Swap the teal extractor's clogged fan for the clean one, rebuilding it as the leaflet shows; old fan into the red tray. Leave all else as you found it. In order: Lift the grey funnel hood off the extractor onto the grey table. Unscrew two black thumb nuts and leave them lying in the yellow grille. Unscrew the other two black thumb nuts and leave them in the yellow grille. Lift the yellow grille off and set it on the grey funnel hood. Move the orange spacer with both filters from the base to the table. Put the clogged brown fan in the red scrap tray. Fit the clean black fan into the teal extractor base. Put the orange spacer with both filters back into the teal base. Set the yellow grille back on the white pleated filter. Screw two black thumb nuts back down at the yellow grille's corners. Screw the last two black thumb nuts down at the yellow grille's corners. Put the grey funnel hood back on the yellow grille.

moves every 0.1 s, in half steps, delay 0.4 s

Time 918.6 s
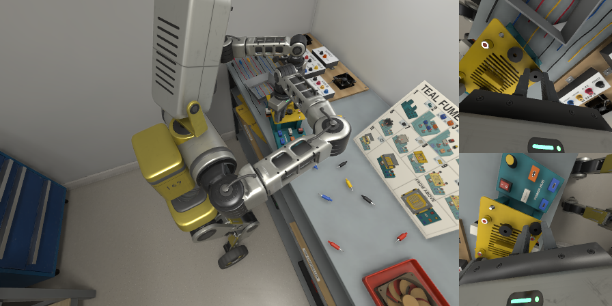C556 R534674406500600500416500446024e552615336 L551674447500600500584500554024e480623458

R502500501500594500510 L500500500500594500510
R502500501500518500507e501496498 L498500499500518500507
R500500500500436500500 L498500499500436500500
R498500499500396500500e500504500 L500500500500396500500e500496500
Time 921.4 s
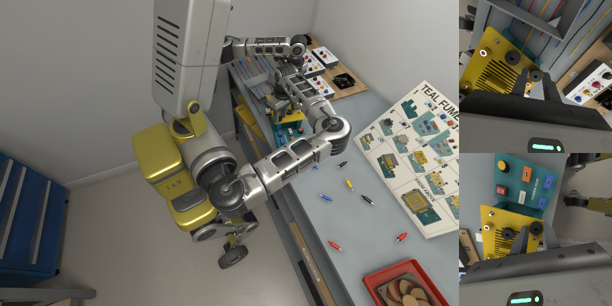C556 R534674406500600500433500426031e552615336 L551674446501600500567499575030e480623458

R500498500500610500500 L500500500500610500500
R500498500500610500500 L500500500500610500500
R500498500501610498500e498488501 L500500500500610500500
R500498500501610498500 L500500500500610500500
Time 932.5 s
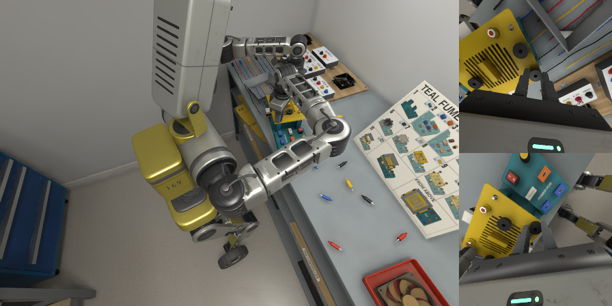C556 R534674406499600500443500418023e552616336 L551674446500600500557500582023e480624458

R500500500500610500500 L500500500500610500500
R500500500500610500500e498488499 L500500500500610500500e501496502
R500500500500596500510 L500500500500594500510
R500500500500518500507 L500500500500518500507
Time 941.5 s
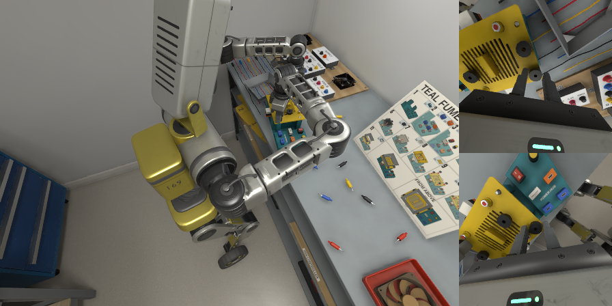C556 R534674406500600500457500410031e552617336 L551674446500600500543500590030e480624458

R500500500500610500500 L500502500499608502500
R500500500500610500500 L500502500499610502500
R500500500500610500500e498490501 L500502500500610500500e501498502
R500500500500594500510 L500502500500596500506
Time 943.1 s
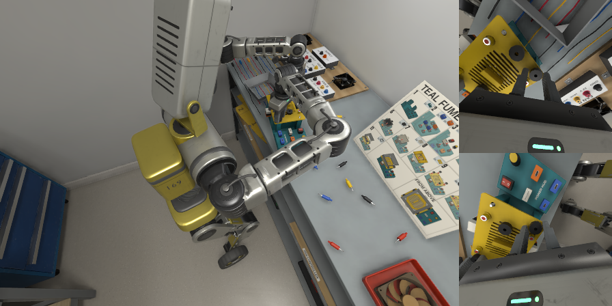C556 R534674406500600500446500416024e552616336 L551674446500600500554500584030e480623458

R500500500500610500500 L500500500500610500500
R500500500500610500500 L500500500500610500500
R500500500500610500500 L500500500500610500500
R500500500500596500510e501500498 L500500500500596500510e500494500
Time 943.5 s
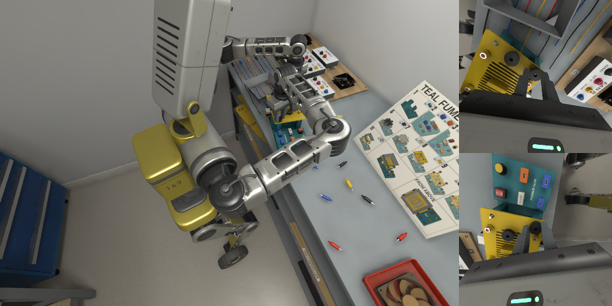C556 R534674406500600500407500464024e552615336 L551674446500600500593500536025e480623458

R500500500500518500506e501498498 L500500500500518500505
R500500500500434500500 L500500500500434500500
R500500500500396500500 L500500500500396500500
R500500500500390500500e500502500 L500500500500390500500
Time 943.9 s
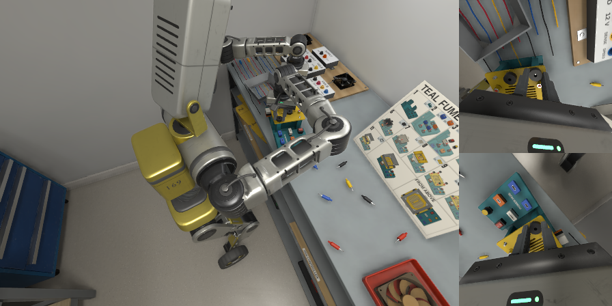C556 R534674406500600500409500541034e552614336 L551674446500600500591500459035e480623458

R500500500500390500500 L500500500500390500500
R500500500500390500500 L500500500500390500500e502498501
R500500500500390500500 L500500500500390500500
R500500500500406500470 L500500500500406500470
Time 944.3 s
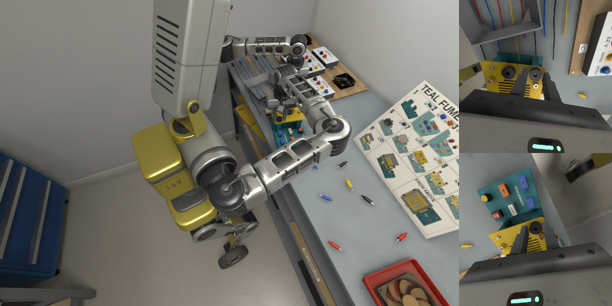C556 R534674406500600500402500478030e552615336 L552674446500600500598500521030e480623458

R500502500500484500500 L500502500499484502500
R500500500500566500500e500504500 L500500500500566500500e500494500
R500500500500602500500e498490501 L500500500500602500500
R500500500500610500500 L500500500500610500500
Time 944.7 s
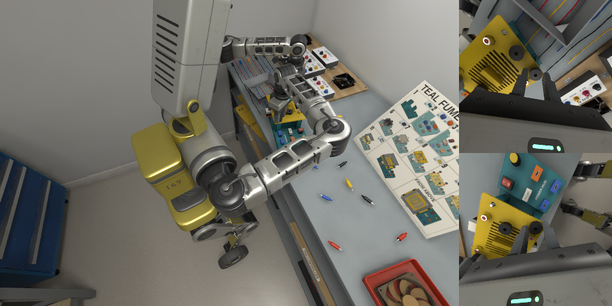C556 R534674406500600500447500415025e553617336 L551674446500600500554500584028e480624458

R500500500500610500500 L500500500500610500500
R500500500500610500500e497488503 L500500500500610500500
R500500500500610500500 L500500500500610500500
R500500500500594500510 L500500500500594500510e498494499
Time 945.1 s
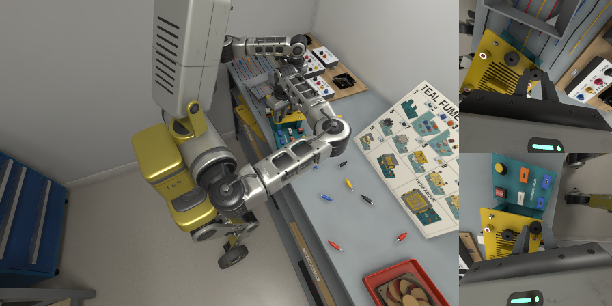C556 R534674406500600500407500464025e552616336 L551674446500600500593500536024e480623458

R500500500500518500505 L500500500500518500506
R502500501500436500500 L500500500500436500500
R500500500500398500500e502508499 L500500500500398500500
R500500500500390500500 L500500500500390500500
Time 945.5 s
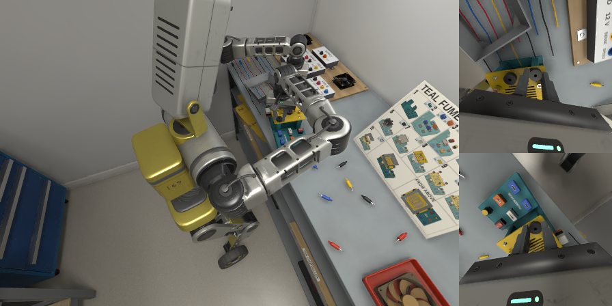C556 R534674406500600500409500541025e552614336 L551674446500600500591500459034e480623458

R500500500500390500500 L500500500500390500500
R500500500500390500500e500504500 L500500500499390502500e501498498
R500500500500390500500 L500500500500390500500
R500500500500404500470 L500500500500404500470
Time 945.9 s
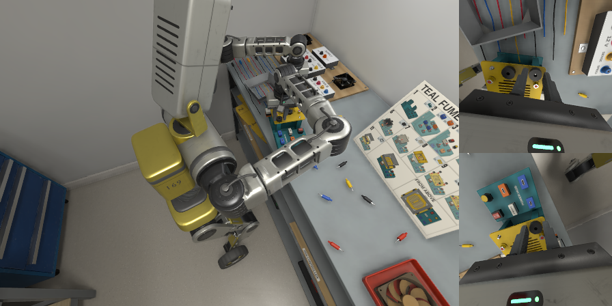C556 R534674406500600500402500479030e552616336 L551674446501600500598499521030e480623458

R500500500500482500500 L500500500500482500500
R500500500500566500500e497488503 L500500500500566500500
R500500500500604500500 L500500500500604500500e500494500
R500500500500610500500 L500500500500610500500
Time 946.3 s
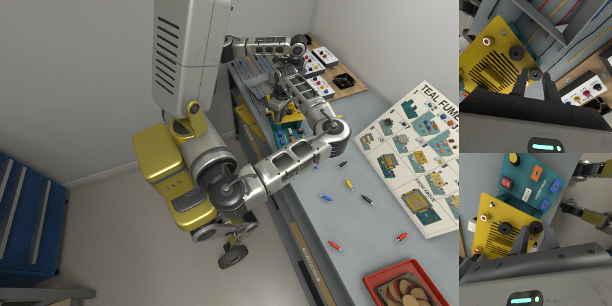C556 R534674406500600500447500415030e553617336 L551674446500600500554500584028e480623458

R500500500500610500500 L500500500500610500500
R500500500500610500500 L500500500500610500500
R500500500500610500500 L500500500500610500500e500498500
R500500500500602500500 L500500500500602500500
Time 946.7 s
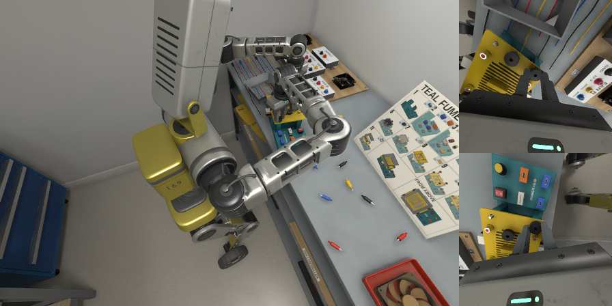C556 R534674406500600500407500464023e552615336 L551674446500600500593500536023e480623458

R500500500500562500500 L500500500500564500500
R500500500500522500500
hold
L500500500500500500500
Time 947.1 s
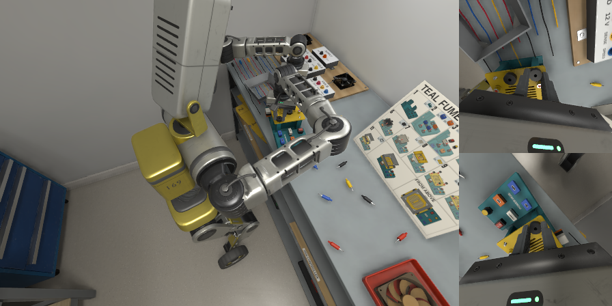C556 R534674406500600500410500543023e552614336 L551674446500600500590500457023e480623458

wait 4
R502500501500454500510e501500498 L500500500500454500510
R500500500500408500507 L500500500500408500507
R500500500500392500500e500504500 L500500500500392500500e500496500
R500500500500392500500 L500500500500390500500
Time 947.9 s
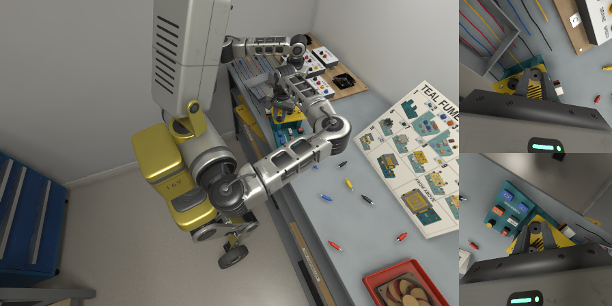C556 R534674406500600500414500551023e552614336 L551674446500600500586500448023e480623458

R500498500500390500500 L500498500500390500500
R500500500500390500500e499504504 L500500500500390500500
R500500500500390500500 L500502500500390500500e502494499
R500500500500402500470 L500500500500402500470
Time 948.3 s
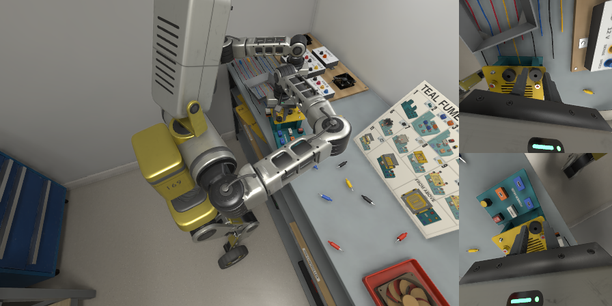C556 R534674406500600500401500489030e552615336 L551674446500600500599500511030e480623458

R500500500500460500500 L500498500500458500500
R500502500500520500500 L500502500500520500500
R500500500500548500500 L500502500500550500500
R500500500500554500500 L500502500500554500500
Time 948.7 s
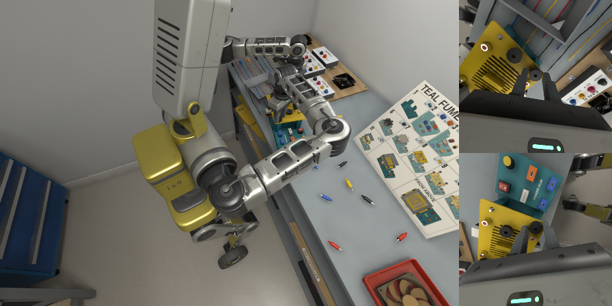C556 R534674406500600500441500419030e552616336 L551674447500600500560500580030e480623458

R500500500500556500500 L500502500500554500500
R500500500498556499500 L500502500500554500500
R500500500498556499500 L500500500500554500500
R500500500500556500500e501492498 L500500500500552500500
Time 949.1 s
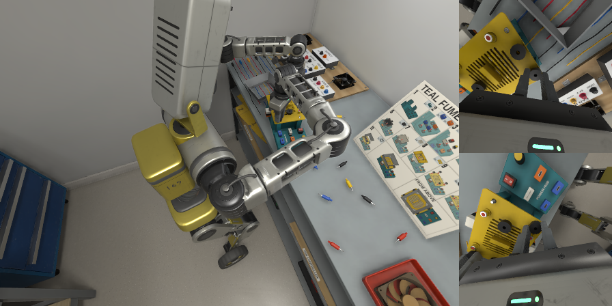C556 R534674406500600500431500427023e552617336 L551674446500600500569500572023e480623458

R500500500500558500500 L500500500500552500500
R500500500500560500500 L500500500500554500500
R502500501500560500500 L500500500500554500500
R502500501500558500500 L500500500500556500500
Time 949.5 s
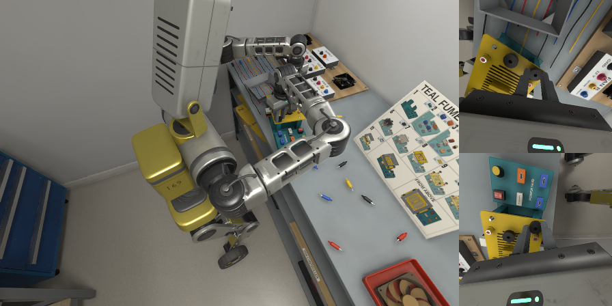C556 R534674406500600500409500459023e552616336 L551674446500600500592500539023e480623458

R502500501500558500500e498490499 L500500500500556500500
R502500501500554500500e498488499 L500500500500552500500e500494500
R502500501501536498500 L500500500500534500500
hold
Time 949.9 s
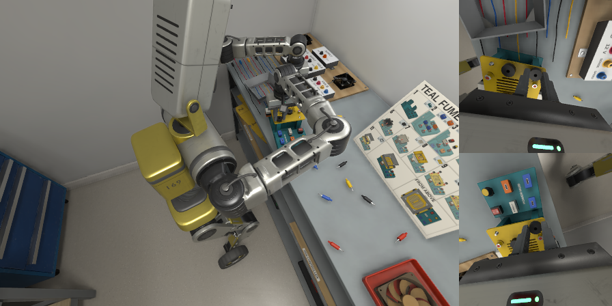C556 R534674406500600500400500499025e552616336 L551674446500600500600500500023e480624458

hold
hold
hold
hold
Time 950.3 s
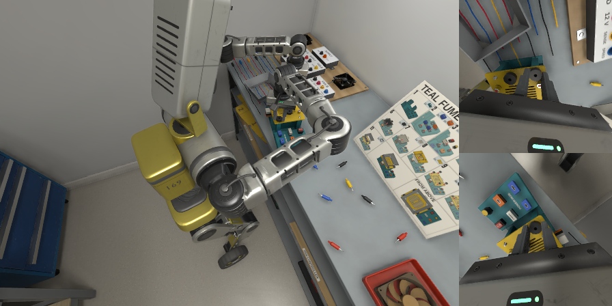C556 R534674406500600500404500529024e552614336 L552674446500600500596499472023e480623458

hold
R502500501500462500510 L500500500500464500510
R502500501500422500506 L500500500500424500507
R498502499500406500500 L500500500500408500500
R498500499500406500500e499504502 L500502500499408502500e502496499
R498500499500406500500 L502500501500408500500
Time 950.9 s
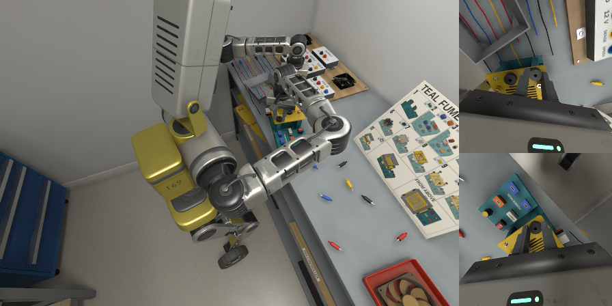C556 R534674406500600500402500519034e552614336 L551674446500600500598500482025e480623458

R500500500500406500500 L502498501500408500500
R500500500500406500500e499500502 L500500500500406500500
R500500500500418500470 L500502500500416500470
R498500499501470498500 L500500500500470500500
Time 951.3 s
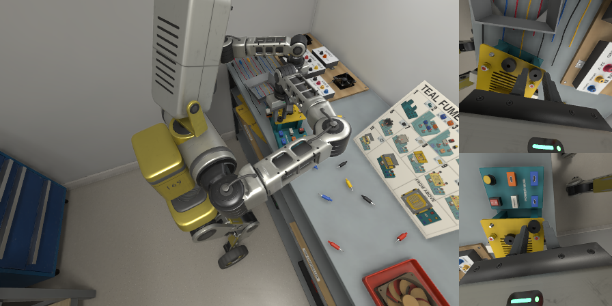C556 R534674406500600500413500450030e552616336 L552674447500600500587500550030e480623458

R498500499500524500500 L499500502500526500500
R500500500500552500500 L499500502500550500500
R504500499498560499500 L499500504500556500500
R502500499498560499500 L499500502502558501500e500494500
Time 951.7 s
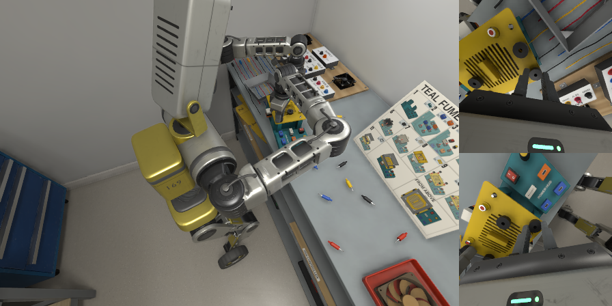C556 R534674406500600500449500414023e552616336 L552674446500600500551500586025e480624458

R502500501500560500500 L500500500502558501500
R500500500502560501500 L500500500500558500500
R500500500500558500500 L501500498500558500500
R499500502500556500500 L501500498500558500500
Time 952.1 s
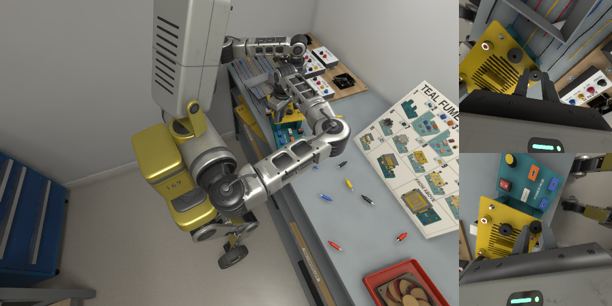C556 R534674406500600499421500439025e552616336 L552674447500600500580500560024e480623458

R501500502501556498500e498492501 L499500498500560500500
R506500502501558498500e498490499 L496500499499560502500e498496501
R508500500501560498500 L494500498499562502500
R508500502501562498500 L495500497499562502500
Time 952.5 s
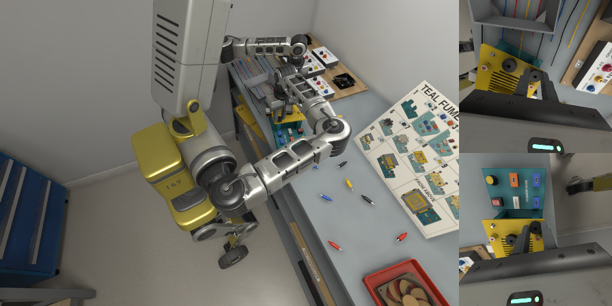C556 R533674406499600500403499477024e552616336 L552674447500600500597499524023e481623457

R510500503501562496500 L493500496499560504500
R510500501501560496500 L492500498499558504500
R511500499501554498500e501492496 L492500498499554504500
R509500498501534498500e500492500 L494500500499532504500
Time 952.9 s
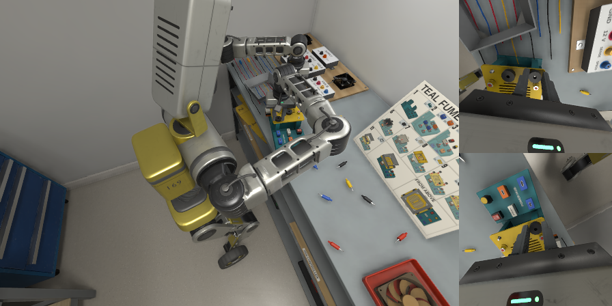C556 R533674406499600500402499518025e552615336 L553674447502600501598498481025e480623458

Re500496500 L496500501499512502500
R506500500499504498500
hold
hold
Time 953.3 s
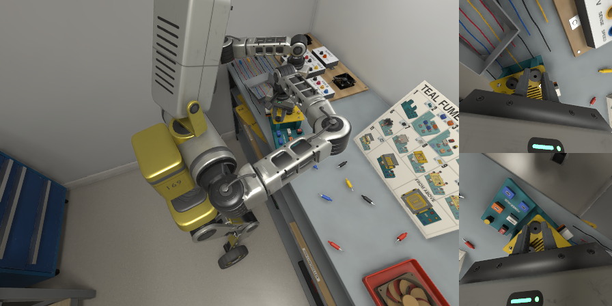C556 R533674406499600500414499551023e552614336 L552674446501600499586499450023e481623457

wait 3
L496500501501458502510
L496500501501412502507e500496500
L501500498500394500500
R506500500 L502502499500392500500
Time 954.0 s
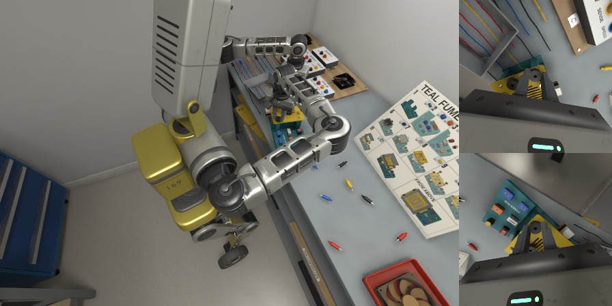C556 R533674406499600500414499552023e552614336 L552674446501600499586499448023e480623458

L501502498500392500500e502500501
L502500499500392500500
L502500499500392500500
L501500498500404500470e502498501
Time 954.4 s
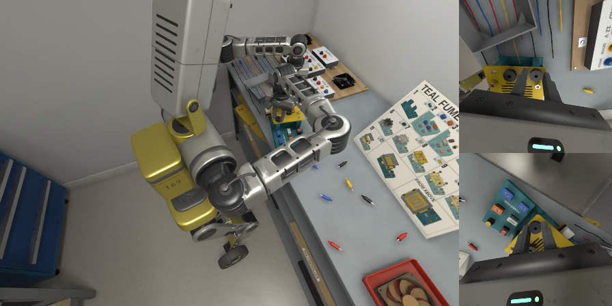C556 R533674406499600500414499552023e552614336 L552674446500600500600500509030e481624457

L500500500500462500500
L500500500498522499500
L500500500500550500500
L500500500500556500500
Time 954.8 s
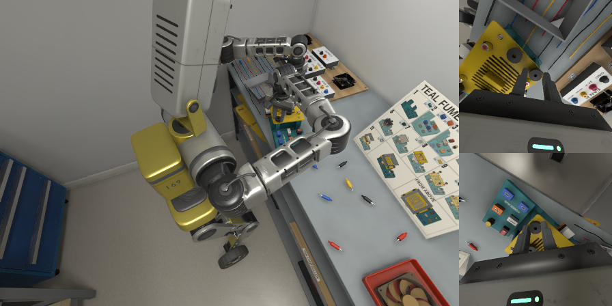C556 R533674406499600500414499552023e552614336 L552674446500600500562500578029e481623457

L501500498499558502500
L501500498499560502500
Re500500500 L501500496500558500500e500494500
L499500498500556500500
